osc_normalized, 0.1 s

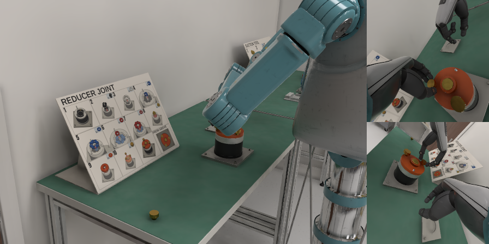R 491 -80 104, 0 0 -100, 26 97 0, 10, tips 16 29 124, 15 65 126, 7 43 74. L 440 93 121, 0 -1 -100, -98 19 0, 22, tips 14 -27 124, 23 -64 124, 6 -65 125. Base. Camera -364 1022 589, 68 -64 -36, -68 -73 3

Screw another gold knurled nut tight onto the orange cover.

[0.000, 0.000, 0.000, 0.000, 0.000, 0.000, 0.78, 0.000, 0.000, 0.000, 0.000, 0.000, 0.000, 0.000, 0.000, 0.000, 0.000, 0.000, 0.000, 0.000, -0.004, 0.307, 0.55, 0.000, 0.000, 0.000, 0.000, 0.000, 0.000, 0.000, 0.000, 0.000, 0.000, 0.000, 0.000]
